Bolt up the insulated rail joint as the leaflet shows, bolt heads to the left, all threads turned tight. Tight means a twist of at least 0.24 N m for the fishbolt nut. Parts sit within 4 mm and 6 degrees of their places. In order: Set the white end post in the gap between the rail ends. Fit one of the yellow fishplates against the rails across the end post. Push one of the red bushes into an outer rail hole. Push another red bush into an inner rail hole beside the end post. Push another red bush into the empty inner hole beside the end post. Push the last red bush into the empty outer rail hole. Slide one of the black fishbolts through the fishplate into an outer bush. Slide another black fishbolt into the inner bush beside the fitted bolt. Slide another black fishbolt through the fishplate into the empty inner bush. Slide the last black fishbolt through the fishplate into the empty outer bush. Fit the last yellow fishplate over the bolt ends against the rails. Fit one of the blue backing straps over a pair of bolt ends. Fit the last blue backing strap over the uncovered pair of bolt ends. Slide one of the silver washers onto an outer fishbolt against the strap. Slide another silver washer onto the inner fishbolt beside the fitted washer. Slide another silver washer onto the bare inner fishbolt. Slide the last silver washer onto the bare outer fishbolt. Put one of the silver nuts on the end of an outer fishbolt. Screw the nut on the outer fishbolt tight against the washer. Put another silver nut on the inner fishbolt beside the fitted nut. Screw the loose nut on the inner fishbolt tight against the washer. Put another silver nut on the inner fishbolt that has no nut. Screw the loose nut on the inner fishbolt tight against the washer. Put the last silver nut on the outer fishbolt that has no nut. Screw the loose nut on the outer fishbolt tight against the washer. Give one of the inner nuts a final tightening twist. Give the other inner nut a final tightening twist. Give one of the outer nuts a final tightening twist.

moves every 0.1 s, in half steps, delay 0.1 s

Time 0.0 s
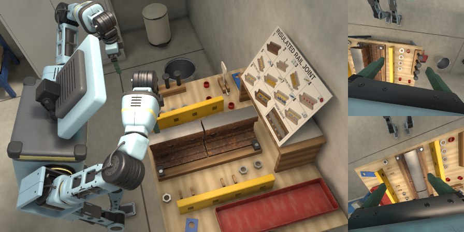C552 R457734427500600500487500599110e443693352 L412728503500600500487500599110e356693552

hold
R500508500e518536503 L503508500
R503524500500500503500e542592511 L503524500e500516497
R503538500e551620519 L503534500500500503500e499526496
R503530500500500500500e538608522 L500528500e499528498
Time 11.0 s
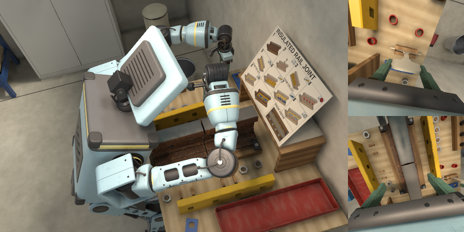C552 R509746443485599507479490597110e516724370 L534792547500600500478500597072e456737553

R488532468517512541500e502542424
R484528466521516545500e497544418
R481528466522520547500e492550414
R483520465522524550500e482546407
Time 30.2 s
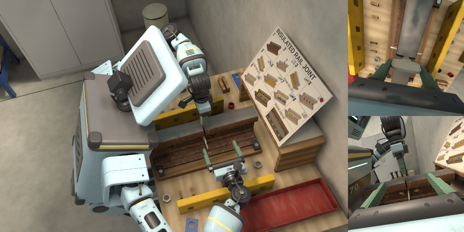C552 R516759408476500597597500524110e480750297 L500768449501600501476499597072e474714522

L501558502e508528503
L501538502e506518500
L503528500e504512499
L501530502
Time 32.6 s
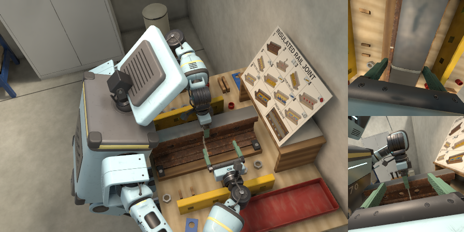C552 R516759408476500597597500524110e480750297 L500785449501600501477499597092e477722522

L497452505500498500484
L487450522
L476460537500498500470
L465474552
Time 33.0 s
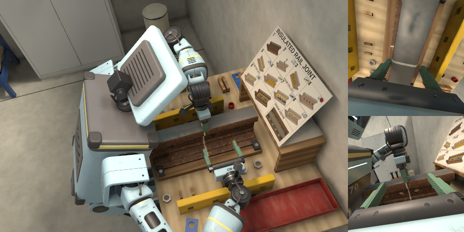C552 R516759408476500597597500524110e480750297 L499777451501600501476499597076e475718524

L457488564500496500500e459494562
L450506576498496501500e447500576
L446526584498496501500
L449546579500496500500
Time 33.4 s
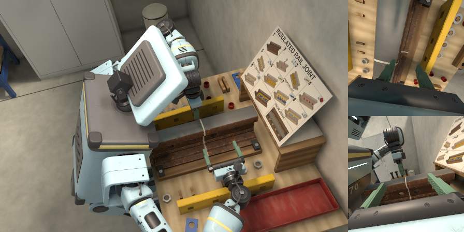C552 R516759408476500597597500524110e480750297 L490774464501600501474499597054e466717538

L459558562501496502500
L478538533
hold
hold
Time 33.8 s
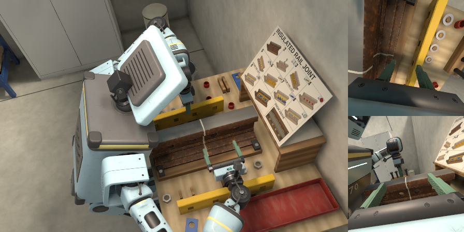C552 R516759409476500597597500524110e480750297 L482784478500600500472500596054e456723550

hold
L492528528
L486554554
L483564565500502500500e449536545
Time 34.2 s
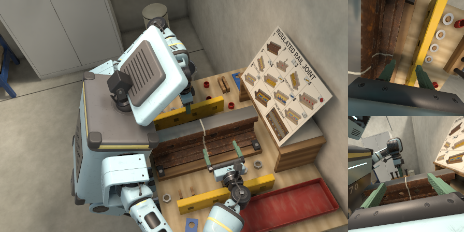C552 R516759408476500597597500524110e480750297 L481786479500600501472499596054e455725552

L485564559
L489560539
L493554519
L498550507
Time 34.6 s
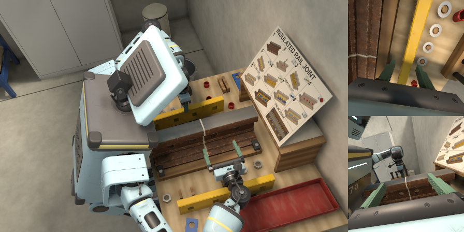C552 R516759408476500597597500524110e480750297 L478799491500600500473500596054e445733560

L500544503
L500526500
L500508500
hold
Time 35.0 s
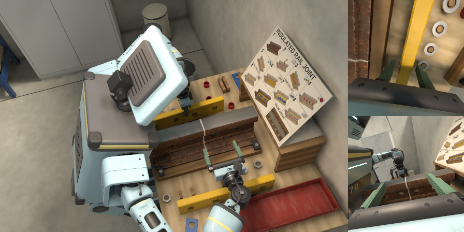C552 R516759408476500597597500524110e480750297 L478808492500600500473500596054e445738561

L500500500501500502461
hold
hold
hold
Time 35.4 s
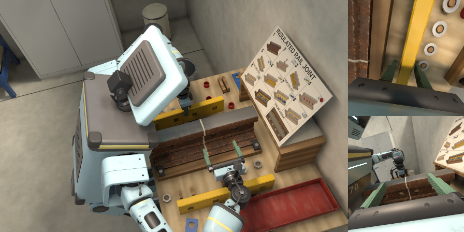C552 R516759408476500597597500524110e480750297 L478808492499600501473499596039e446738561

hold
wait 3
L505468496496500498500
L511438488492502497500e490466504
L530422471483502493500
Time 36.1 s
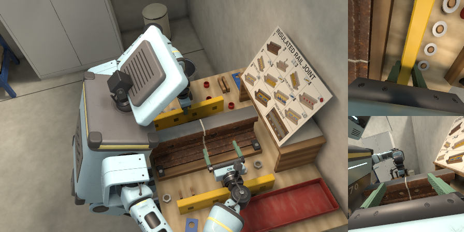C552 R516759408476500597597500524110e480751297 L478807492499600500473500596030e445738561

L544416456475502490500
L550424448470502489500
L552434450468500488500
L547450451470500489500
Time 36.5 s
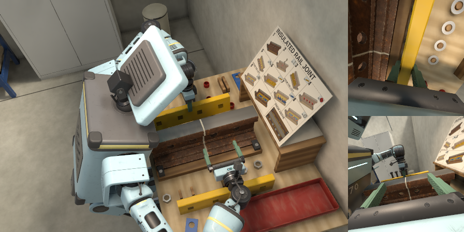C552 R516759408476500597597500524110e480750297 L486793484503598483475517595030e445733560

L543458452472500490500
L530484458482500492500e516502488
L516510467492500497500e518504490
L504512483
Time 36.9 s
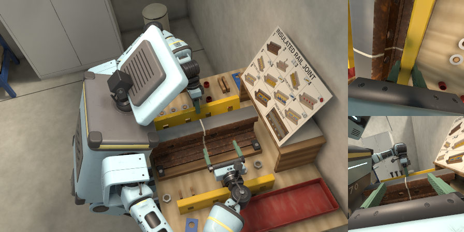C552 R516759409476500597597500524110e480750297 L495788473509593466477536591030e449735558

hold
hold
hold
L497486500496500498500
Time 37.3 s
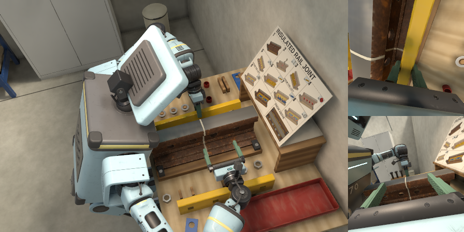C552 R516759409475500597597500525110e480750297 L496791471508593465477536591030e451736557

hold
L499490493494500500500
L502496477494502500500
L504498468
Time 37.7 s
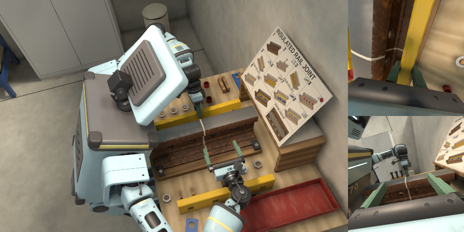C552 R516759409476500597597500524110e480750297 L495791471509593465477536590030e451736557

L504498465
L503500473497502500500
L501502483
L499504493
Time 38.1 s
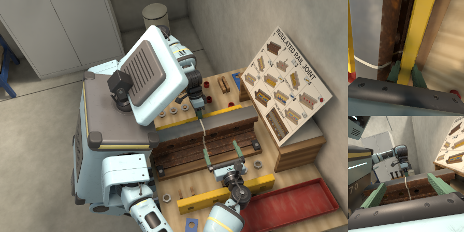C552 R516759408476500597597500524110e480750297 L497794464509593464478537590030e457737553

L499502498
L497502500
hold
L497514497503500500510
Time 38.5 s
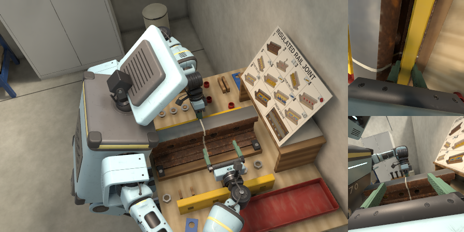C552 R516759409475500597597500525110e480750297 L497795463508593463479538590030e457738552

L497514497503500500505
hold
hold
L499502498490500498500
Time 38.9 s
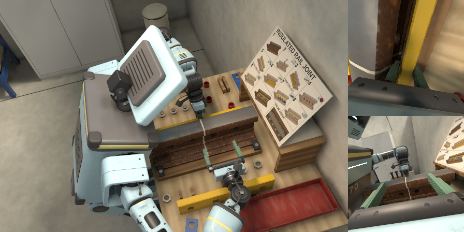C552 R516759408476500597597500524110e480750297 L497797463508593464479537591035e458739552

L500496494476500494500
L500492497468500494500
L500492500464500492500e449528536
L500492503465500491500
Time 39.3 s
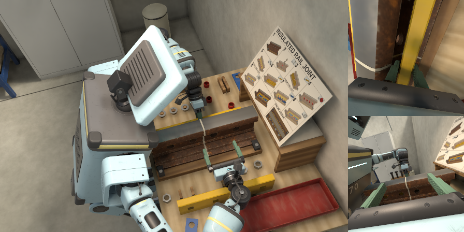C552 R516759408476500597597500524110e480750297 L497796462511586451480550584035e452743556

L498494504465500491500
L498492501464500492500
L500492500464500492500
L502490496465500491500
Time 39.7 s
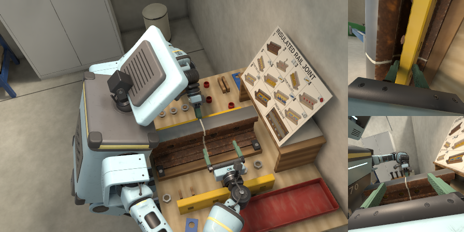C552 R516759409476500597597500524110e480751297 L497794463516569430484572567037e441751563

L502490493465500491500
L501490492462500490500
L502494493462500490500
L502498496472500492500
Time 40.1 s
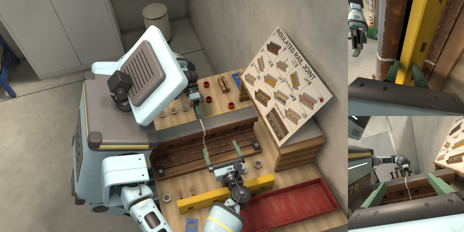C552 R516759408476500597597500524110e480750297 L497792461520547414490588546035e433760565

L502500499486500496500
L500500500
hold
hold
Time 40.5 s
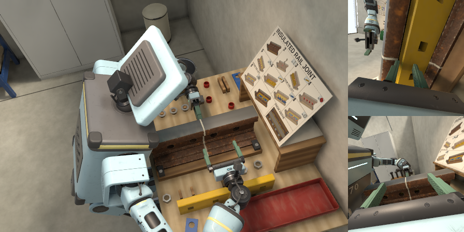C552 R516759408476500597597500524110e480751297 L497792461521534408493594533035e430766565

L501502502501500502492
L515518505507500502500
L532536509514500504485
L538542510517500504500e535490488
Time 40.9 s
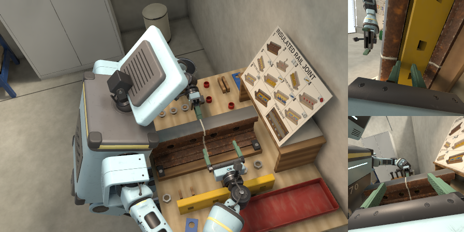C552 R516759408476500597597500524110e480751297 L498793462521536409492593536027e431766564

L536544511517500504495
L535540509517500504500
L532536504515500502500
L522520494510500502500
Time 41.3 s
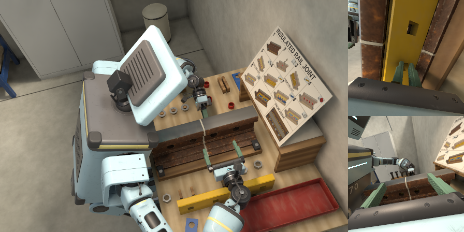C552 R516759408475500597597500525110e480750297 L506803464519548414489588547014e438765561

L511508485
L506500479
L504500480
L499500487
